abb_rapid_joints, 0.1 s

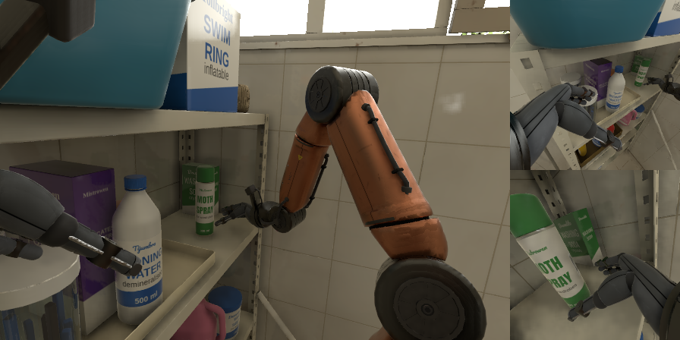R joints 8 21 -41 130 155 53 -95, 461 -462 55, 89 25 -38, 26 -97 -2, 81, tips 13 -10 103, 18 89 104, 3 90 105, -11 90 102. L joints -44 -23 -26 130 17 35 5, 316 65 252, -16 -73 -66, -98 20 1, 81, tips 13 10 103, 18 -89 104, 3 -89 105, -11 -90 102. Torso joints 458. Camera 142 196 351, 32 -92 -21, -94 -34 5
T_ROB_R: MoveAbsJ [7.8,21.0,-41.0,129.7,154.7,53.4,-94.8], vmax, fine, tool0;
T_ROB_R: g_MoveTo 80.6;
T_ROB_R: Set_thumb [12.5,-10.3,103.3];
T_ROB_R: Set_index [17.7,89.0,104.3];
T_ROB_R: Set_middle [3.3,89.6,105.3];
T_ROB_R: Set_ring [-10.5,89.9,102.2];
T_ROB_L: MoveAbsJ [-43.6,-23.1,-26.2,129.7,16.8,35.3,5.2], vmax, fine, tool0;
T_ROB_L: g_MoveTo 80.6;
T_ROB_L: Set_thumb [12.6,10.3,103.3];
T_ROB_L: Set_index [17.8,-89.0,104.3];
T_ROB_L: Set_middle [3.3,-89.5,105.3];
T_ROB_L: Set_ring [-10.6,-90.1,102.1];
Set_torso [458.0];

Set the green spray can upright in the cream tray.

T_ROB_R: MoveAbsJ [5.0,24.6,-40.0,127.7,162.3,52.8,-96.7], vmax, fine, tool0;
T_ROB_R: g_MoveTo 77.9;
T_ROB_R: Set_thumb [12.5,-5.7,104.3];
T_ROB_R: Set_index [17.7,82.8,105.3];
T_ROB_R: Set_middle [3.3,84.6,105.3];
T_ROB_R: Set_ring [-10.5,84.9,102.2];
T_ROB_L: MoveAbsJ [-43.5,-23.2,-26.1,129.8,16.8,35.3,5.2], vmax, fine, tool0;
